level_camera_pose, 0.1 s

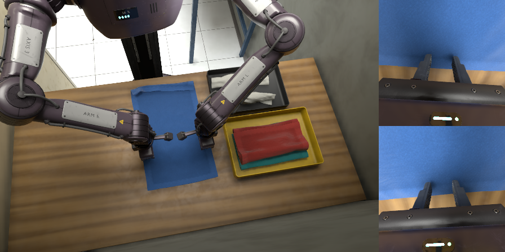R -127 982 242, 0 100 -1, 21 -1 -98, 39. L 84 983 283, 0 100 0, -22 0 98, 39. Base. Camera 1012, 3 94 33, 100 -3 0
R468746310500600499521499402039 L521746321500600500478500598039 B500500500

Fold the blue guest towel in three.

R468746310500600500522500402039
